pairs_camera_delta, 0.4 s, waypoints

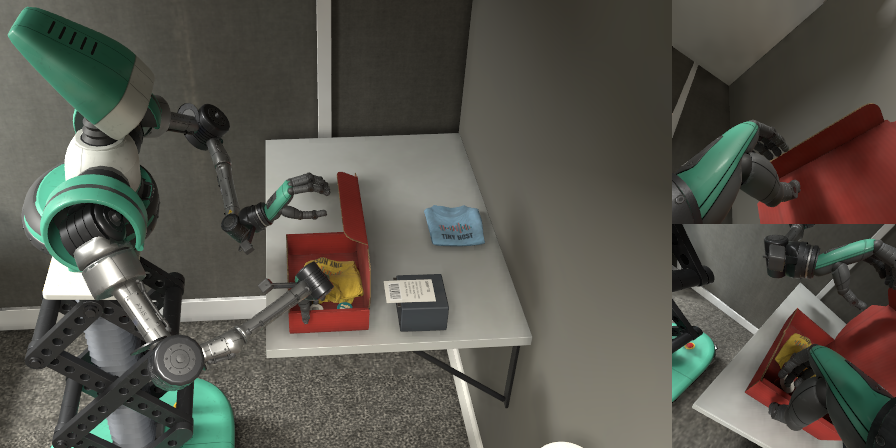R -72 196 1901, -2 75 66, -9 -66 75, 37, tips 15 19 124, 20 72 126, 4 70 125, -12 71 122, -28 70 110. L -31 -52 1945, 99 8 12, -13 82 55, 45, tips 15 -16 124, 21 -76 125, 4 -77 125, -12 -78 122, -28 -79 109. Base. Camera 1381, 0 -79 -61

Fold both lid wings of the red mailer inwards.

R: position x=+17 y=-37 z=-60 rotation rx=+9.7 ry=+10.8 rz=+20.6 grip=-1 thumb thumb_x=+0 thumb_y=+2 thumb_z=+0 index index_x=+0 index_y=+1 index_z=+0 middle middle_x=+0 middle_y=+2 middle_z=+0 ring ring_x=-1 ring_y=+2 ring_z=+0 little little_x=+0 little_y=+4 little_z=-1 | L: position x=-10 y=-42 z=+58 rotation rx=-14.9 ry=-4.4 rz=+17.2 grip=+1 thumb thumb_x=+0 thumb_y=+0 thumb_z=+0 index index_x=+0 index_y=-1 index_z=+0 middle middle_x=+0 middle_y=+0 middle_z=+0 ring ring_x=+0 ring_y=+0 ring_z=+0 little little_x=+0 little_y=+0 little_z=+0 | base forward=+0 left=+0 turn_left=+0.0
